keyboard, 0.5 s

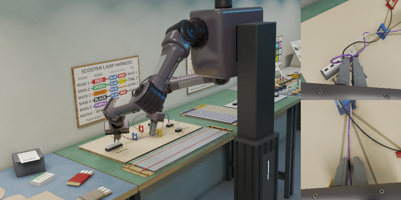R -25 633 1842, -23 97 -13, -47 0 88, 10. L -188 585 1673, -7 71 70, 99 0 10, 4. Base. Camera 1442, -1 24 97, 100 5 0

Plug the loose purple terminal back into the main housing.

R> a2 f3 w3 L> x4
